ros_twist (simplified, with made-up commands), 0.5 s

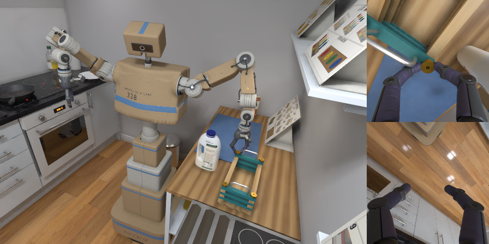R 294 -311 332, 1 0 -100, 80 61 0, 62, tips 0 -40 146, 0 39 147. L 70 582 130, 0 0 -100, 53 -85 0, 19, tips 0 18 145, 0 -17 146. Base. Camera 1076 544 837, -83 -24 -50, -32 94 7

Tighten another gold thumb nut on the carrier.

right_twist: {linear: {x: 0.000, y: 0.000, z: 0.000}, angular: {x: 0.00, y: 0.00, z: 0.00}}
right_gripper: {position: 0.062}
right_thumb: {thumb_x: 0.000, thumb_y: 0.000, thumb_z: 0.000}
right_index: {index_x: 0.000, index_y: 0.000, index_z: 0.000}
left_twist: {linear: {x: -0.001, y: 0.001, z: 0.002}, angular: {x: -0.01, y: 0.01, z: 0.09}}
left_gripper: {position: 0.004}
left_thumb: {thumb_x: 0.000, thumb_y: 0.017, thumb_z: 0.007}
left_index: {index_x: 0.000, index_y: -0.025, index_z: 0.011}
cmd_vel: {linear: {x: 0.000, y: 0.000}, angular: {z: 0.000}}
